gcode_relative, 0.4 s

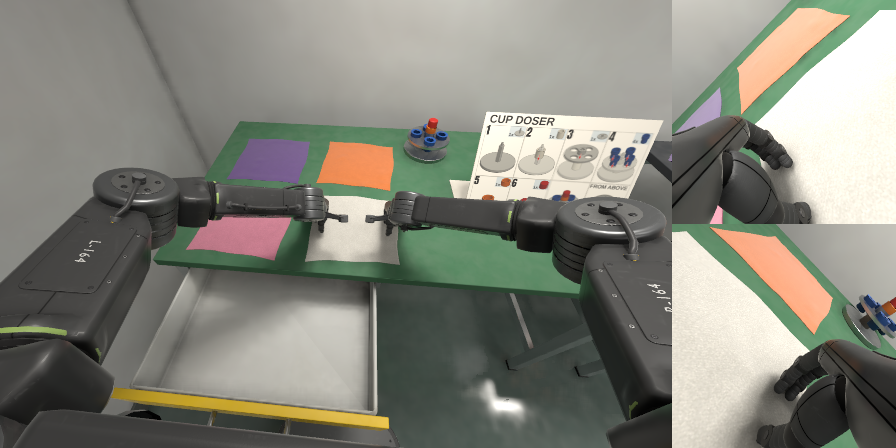R 618 -100 863, 1 0 -100, 100 1 1, 33, tips 12 16 105, 18 60 106, 3 62 106, -10 49 102, -23 50 92. L 614 88 863, 0 0 -100, -100 0 0, 38, tips 12 -15 104, 17 -62 105, 4 -70 105, -11 -49 102, -23 -56 92. Base. Head 5 50. Camera 130 7 1444, 64 6 -77, 9 -100 0

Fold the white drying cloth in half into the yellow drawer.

T1 G91 G1 X-0.3 Y0.0 Z0.3 A0.0 B0.0 C0.0 S13.0
T1 M100 (thumb) 0.1 3.3 -0.8
T1 M100 (index) 0.0 2.7 0.1
T1 M100 (middle) -0.1 2.4 0.4
T1 M100 (ring) 0.0 -4.7 0.1
T1 M100 (little) -0.5 -4.6 0.1
T2 G91 G1 X0.1 Y-0.3 Z-1.2 A0.0 B0.0 C0.0 S0.0
T2 M100 (thumb) 5.1 -41.5 -19.2
T2 M100 (index) 0.1 25.7 -8.2
T2 M100 (middle) -0.1 15.5 -3.3
T2 M100 (ring) -0.1 -9.4 0.1
T2 M100 (little) 0.0 -2.5 0.1
